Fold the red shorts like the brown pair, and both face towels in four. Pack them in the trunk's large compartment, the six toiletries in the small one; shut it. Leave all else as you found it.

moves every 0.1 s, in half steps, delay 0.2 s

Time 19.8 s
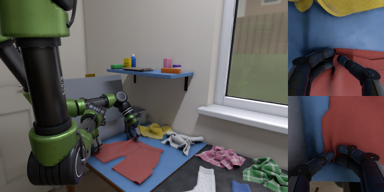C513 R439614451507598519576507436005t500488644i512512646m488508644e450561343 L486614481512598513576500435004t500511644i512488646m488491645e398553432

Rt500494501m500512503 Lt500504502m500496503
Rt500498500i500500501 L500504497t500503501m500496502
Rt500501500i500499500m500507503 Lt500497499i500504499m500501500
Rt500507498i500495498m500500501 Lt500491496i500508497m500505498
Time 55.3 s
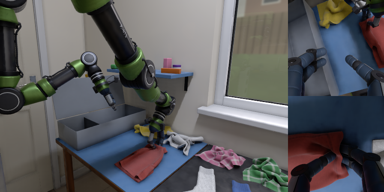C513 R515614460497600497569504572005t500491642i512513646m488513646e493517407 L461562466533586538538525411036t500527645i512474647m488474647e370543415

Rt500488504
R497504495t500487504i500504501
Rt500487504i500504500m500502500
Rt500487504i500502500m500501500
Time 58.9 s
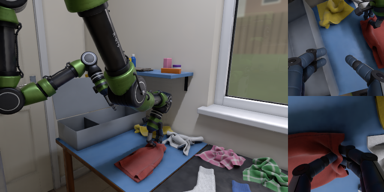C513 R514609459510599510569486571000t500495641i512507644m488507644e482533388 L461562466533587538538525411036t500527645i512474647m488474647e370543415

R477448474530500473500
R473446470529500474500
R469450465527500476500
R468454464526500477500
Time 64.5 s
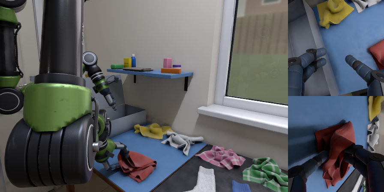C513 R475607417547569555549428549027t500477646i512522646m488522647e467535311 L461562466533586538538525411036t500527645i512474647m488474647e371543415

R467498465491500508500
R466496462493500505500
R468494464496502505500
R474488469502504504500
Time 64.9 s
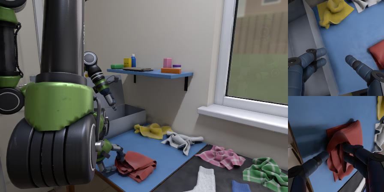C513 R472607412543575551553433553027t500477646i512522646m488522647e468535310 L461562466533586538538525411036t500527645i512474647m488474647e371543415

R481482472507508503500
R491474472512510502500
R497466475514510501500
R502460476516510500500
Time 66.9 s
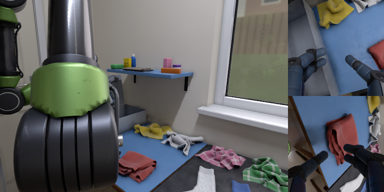C513 R469598403545572552559432544032t500475646i512524646m488524647e476529300 L461562466533586538538525411036t500527645i512474647m488474647e371543415

R525510526475486508500t500497500i500504500m500504500
R527512527475486508500t500490500i500510500m500510500
R525514526474486510500t500497500i500503500m500503500
R524518525475488508500t500491500i500509500m500509500
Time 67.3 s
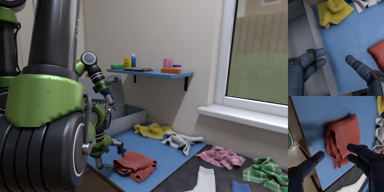C513 R473600407538581545558441557046t500468646i512531646m488531647e463534308 L461562466533586538538525411036t500527645i512474647m488474647e371543415

R522518523477488510500
R519522521481492508500
R518524519484494507500
R516526518487496507500
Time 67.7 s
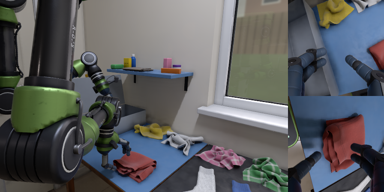C513 R477603411531588537556452568062t500460646i512539647m488539647e459538319 L461562466533586538538525411036t500527645i512474647m488474647e371543415

R515526517489498507500
R513526513491498508500
R510526510492498507500
R507518508
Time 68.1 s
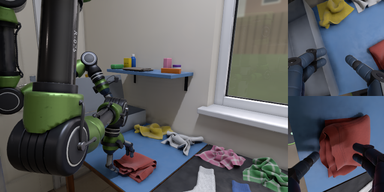C513 R479607414527591531556459572065t500458646i512540646m488540647e458541326 L461562466533586538538525411036t500527645i512474647m488474647e371543415

hold
hold
R498500499
hold
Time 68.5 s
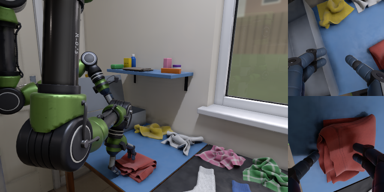C513 R480610415524593528556463574065t500458646i512541646m488540647e458541329 L461562466533587538538525411036t500527645i512474647m488474647e371543415

hold
Rt500503500i500498500m500498500
Rt500513498i500490499m500490499
Rt500523495i500482497m500482497
Rt500528492i500477496m500477495
Rt500496502i500501501m500501501
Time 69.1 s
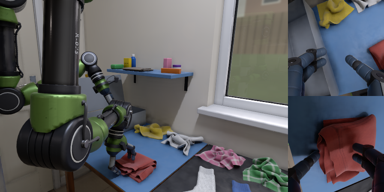C513 R480610415524593528556463574054t500465645i512536646m488536647e458541329 L461562466533587538538525411036t500527645i512474647m488474647e371543415

R498500499t500487504m500508502
hold
Rt500492502
Rt500496500
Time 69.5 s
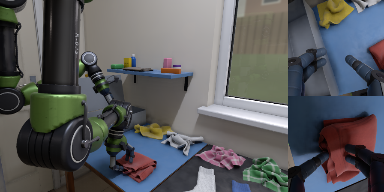C513 R480610415524593528556463574044t500469645i512530646m488530646e458541329 L461562466533586538538525411036t500527645i512474647m488474647e371543415

hold
Rt500503499i500498500m500498500
Rt500514497i500491498m500491498
Rt500502500i500498500m500498500
Rt500513497i500489498m500489498
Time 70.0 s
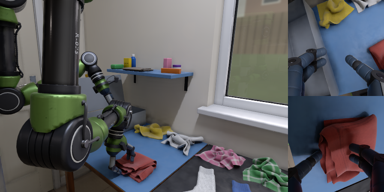C513 R480610415524593528556463574050t500465645i512533647m488532647e458541329 L461562466533587538538525411036t500527645i512474647m488474647e371543415

Rt500500501i500499501m500499501
Rt500507499i500495499m500496499
Rt500514496i500489497m500489497
Rt500498502i500501501m500501501
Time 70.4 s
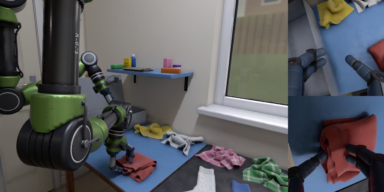C513 R480610415524593528556463574033t500475644i512525646m488525646e458541329 L461562466533586538538525411036t500527645i512474647m488474647e371543415

Rt500498501i500501501m500501501
R497500497t500503500i500497500m500497500
Rt500502501i500497501m500497501
hold
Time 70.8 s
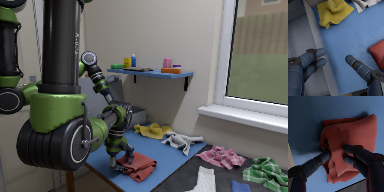C513 R480610415524593528556463574029t500477645i512523646m488523646e458541329 L461562466533587538538525411036t500527645i512474647m488474647e371543415

Rt500501500i500499500m500499500
Rt500512496i500490497m500491497
Rt500523490i500482494m500482494
Rt500527486i500478491m500478491
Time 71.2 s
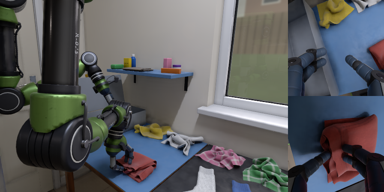C513 R480610415524593528556463574021t500481645i512519646m488519646e458541329 L461562466533586538538525411036t500527645i512474647m488474647e371543415

R500498497t500521489i500482493m500482493
Ri500485493m500485493
Ri500485494m500485494
Rt500517491
R498500499m500485493
Ri500484493m500484493
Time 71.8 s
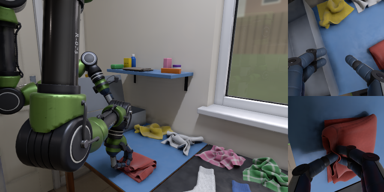C513 R480610415524593528556463574000t500496640i512508644m488508644e458541328 L461562466533587538538525411036t500527645i512474647m488474647e371543415

Rt500518489
hold
Ri500483492m500483492
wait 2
R495492496504502498500t500519489
R491486495508506496500
R488482493511508493500
R485484493515508491500
R482486490516508490500
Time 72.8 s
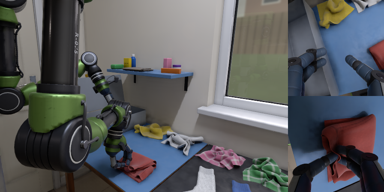C513 R479609415525592530557461573000t500495640i512507644m488507644e458541327 L461562466533587538538525411036t500527645i512474647m488474647e371543415

R480490489518508491500
R479494488518510491500
R477498487519510492500
R476500488519510492500
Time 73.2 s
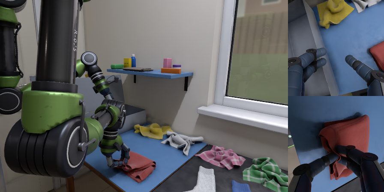C513 R477607414532588536558452566000t500496641i512507644m488508644e460538319 L461562466533586538538525411036t500527645i512474647m488474647e371543415

R476504485518508494500
R476506485516508493500
R477508484515506494500
R483506489
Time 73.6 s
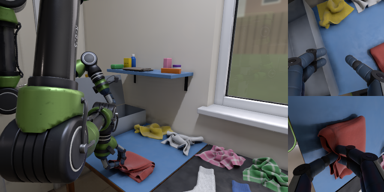C513 R474607412537582543559443557000t500496640i512507644m488508644e463536312 L461562466533586538538525411036t500527645i512474647m488474647e371543415

R491504492506502499500
hold
hold
hold
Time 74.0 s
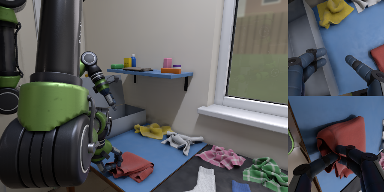C513 R471608410540579546559439553000t500496640i512507644m488507644e466535310 L461562466533586538538525411036t500527645i512474647m488474647e371543415

hold
R498502499t500517491i500485493m500485493
R497502497t500506497i500493497m500493497
R483502486501500498500t500486504i500511502m500511502
R470496473t500478504i500517502m500517502
R470470468503504500500t500476504i500519502m500519502
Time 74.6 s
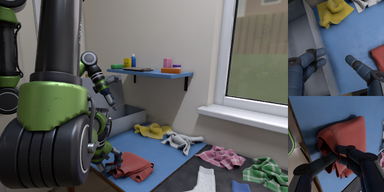C513 R471608410540579546560439553000t500496641i512508644m488508644e466535310 L461562466533586538538525411036t500527645i512474647m488474647e371543415

R480440474503506503500t500486502i500512501m500512501
R503428487507514508500t500495501i500505500m500505500
R524430502506518512500
R552440522506524518500t500501500m500499500
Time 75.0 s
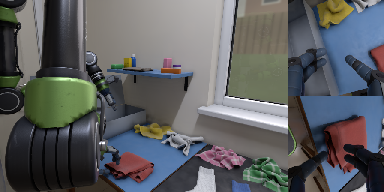C513 R467603406540579547561439551035t500473645i512525646m488526646e471532305 L461562466533586538538525411036t500527645i512474647m488474647e371543415

R575446538506526521500
R598452551506530521500
R612458555506530521500
R615464552506532521500
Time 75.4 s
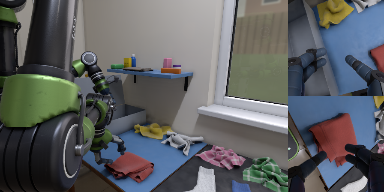C513 R475594409538581544572444541035t500473645i512526646m488525646e457534308 L461562466533586538538525411036t500527645i512474647m488474647e371543415

R611468544508532522500
R598474531506538521500
R586478521506542521500
R577480513505546519500
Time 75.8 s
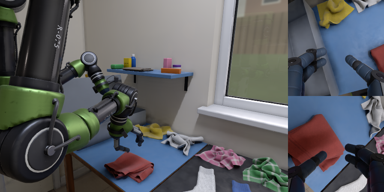C513 R492589417535584541584452526035t500473645i512526646m488525646e449539324 L461562466533586538538525411036t500527645i512474647m488474647e371543415

R572482510504548521500
R572482507504548521500
R570484506504548521500
R570484503504548521500
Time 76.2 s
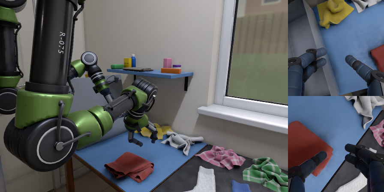C513 R505586420534588534593463503035t500473645i512526646m488525646e451542334 L461562466533586538538525411036t500527645i512474647m488474647e371543415

R568486501504548521500
R567486500504548521500
R564486498504548521500
R563488495504548521500
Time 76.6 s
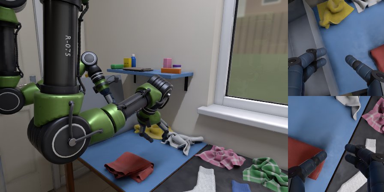C513 R516584421532591527594474478035t500473645i512526646m488525646e456543342 L461562466533587538538525411036t500527645i512474647m488474647e371543415

R560488492502546520500
R559490491503546518500
R556490489503546518500
R553492486503544518500
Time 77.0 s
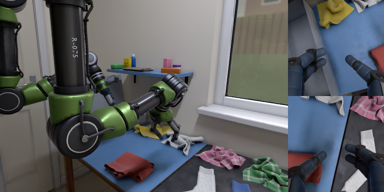C513 R525582421527594521589484457035t500473645i512526646m488525646e460543347 L461562466533587538538525411036t500527645i512474647m488474647e371543415

R548492485503542518500
R545494483503542518500
R544494481503540518500
R540494479505540517500
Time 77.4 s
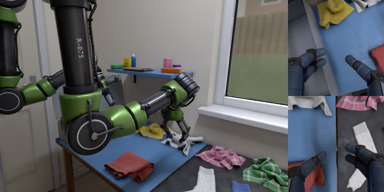C513 R534581419521596516575494434035t500473645i512526646m488525646e466543351 L461562466533587538538525411036t500527645i512474647m488474647e370543415

R538496479503536515500
R532496477503534515500
R528498479501532514500
R518498484502524510500
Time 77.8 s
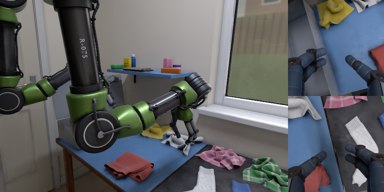C513 R541580416515598514560502420035t500473645i512526646m488525646e469543353 L461562466533587538538525411036t500527645i512474647m488474647e370543415

R510498490
hold
hold
hold
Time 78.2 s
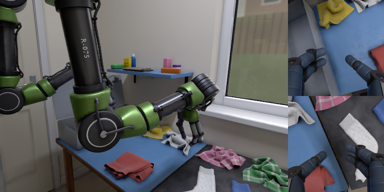C513 R544580414511599513549506413035t500473645i512526646m488525646e470543353 L461562466533587538538525411036t500527645i512474647m488474647e370543415

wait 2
L510510482505508504500t500501500i500499500m500499500
L522522464508518506500t500502500m500498500
L533534447512526510500
L538542441514530511500t500502500i500498500m500498500
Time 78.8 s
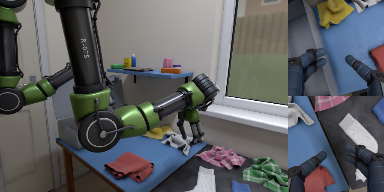C513 R544580413511599513549506413035t500473645i512526646m488525646e470543353 L461563465533586538536526410037t500527645i512473647m488474647e370543416

L540546438514532511500
L542548436516534513500t500502500i500497500m500498500
L543550434516536513500
L545552436516538515500t500502500i500498500m500498500
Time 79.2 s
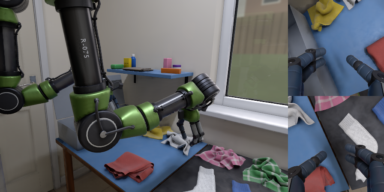C513 R544580413511599513549506413035t500473645i512526646m488525646e470543353 L467568458533586539522533408040t500529645i512472647m488472647e371543418

L545554436515540517500m500498500
L545554438512540517500i500499500
L545556438506540521500t500501500
L546556440501538524500
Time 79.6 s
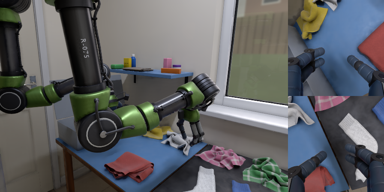C513 R544580413511599513549506413035t500473645i512526646m488525646e470543353 L475578447534585540497543410045t500531645i512470647m488470647e376544421

L548556441496538527500
L547556443492538529500
L544556448492538529500
L539556455490536528500
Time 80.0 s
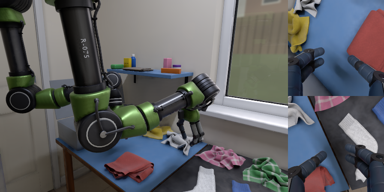C513 R544580413511599513549506413035t500473645i512526646m488525646e470543353 L483587438530589534473542413046t500532645i512469647m488469647e388543423

L532554464489534530500
L524554473484530529500
L521552481480524528500
L517550488476518527500
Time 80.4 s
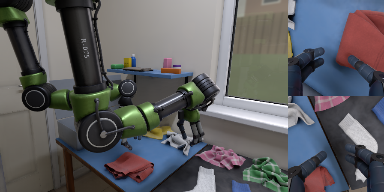C513 R544580413511599513549506413035t500473645i512526646m488525646e470543353 L489596431521595524451531419046t500532645i512469647m488469647e402541424

L512548494473512527500
L508546499473510527500
L504544501473506524500
L502538501475504521500
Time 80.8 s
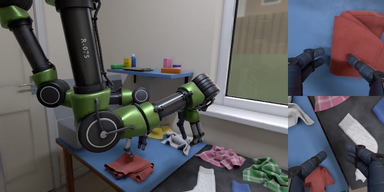C513 R544580413511599513549506413035t500473645i512526646m488525646e470543353 L492604428508599510439513421046t500532645i512469647m488469647e414537426

L499526502483502515500
L497514500491500508500
hold
hold
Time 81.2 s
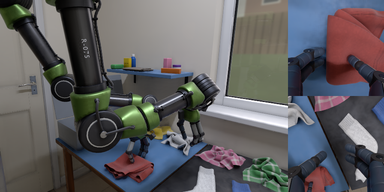C513 R544580413511599513549506413035t500473645i512526646m488525646e470543353 L493610428498600497437496422046t500532645i512469647m488469647e423532429

hold
hold
hold
L498500499
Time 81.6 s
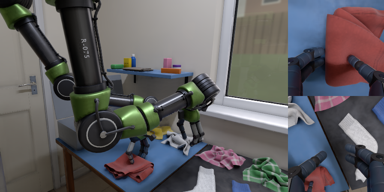C513 R544580413511599513549506413035t500473645i512526646m488525646e470543353 L492611428497600496437495422046t500532645i512469647m488469647e423532429

L498504499
L497506500
L497506500
L497506500
L497506500
L498508499
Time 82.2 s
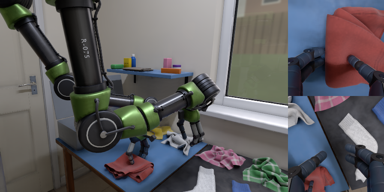C513 R544580413511599513549506413035t500473645i512526646m488525646e470543353 L492612428497600496437495422046t500532645i512469647m488469647e424532429

L498508499
L496508499
L496508499
L496506499
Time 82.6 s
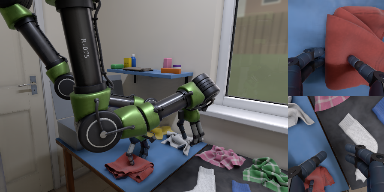C513 R544580413511599513549506413035t500473645i512526646m488525646e470543353 L493613428497600496437495422046t500532645i512469647m488469647e424532430

L496504499500500500500
hold
Lt500501501
hold
L497506500
